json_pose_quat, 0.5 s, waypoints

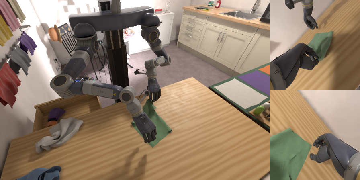R 591 -65 850, 2 0 -100, 94 33 2, 32, tips 15 24 125, 21 70 125, 4 71 125, -13 72 122, -28 74 109. L 374 78 828, 20 -7 -98, -93 32 -21, 0, tips 16 -42 123, 21 -55 125, 4 -54 124, -13 -51 122, -28 -53 109. Base. Camera 872 -241 1449, -69 28 -67, 40 92 -3
{"right": {"position": [0.591, -0.065, 0.850], "rotation": [0.007, 0.580, 0.815, 0.007], "gripper": 0.032, "thumb": [0.015, 0.024, 0.125], "index": [0.021, 0.070, 0.125], "middle": [0.004, 0.071, 0.125], "ring": [-0.013, 0.072, 0.122], "little": [-0.028, 0.074, 0.109]}, "left": {"position": [0.374, 0.078, 0.828], "rotation": [0.060, -0.578, 0.809, -0.087], "gripper": 0.000, "thumb": [0.016, -0.042, 0.123], "index": [0.021, -0.055, 0.125], "middle": [0.004, -0.054, 0.124], "ring": [-0.013, -0.051, 0.122], "little": [-0.028, -0.053, 0.109]}, "base": [0.000, 0.000, 0.000]}

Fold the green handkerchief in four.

{"right": {"position": [0.610, -0.046, 0.820], "rotation": [0.010, 0.581, 0.814, 0.011], "gripper": 0.031, "thumb": [0.015, 0.024, 0.124], "middle": [0.004, 0.070, 0.125], "ring": [-0.013, 0.071, 0.122], "little": [-0.028, 0.073, 0.109]}, "left": {"position": [0.374, 0.077, 0.828], "thumb": [0.016, -0.047, 0.121], "index": [0.021, -0.050, 0.123], "ring": [-0.013, -0.052, 0.122], "little": [-0.027, -0.054, 0.109]}}
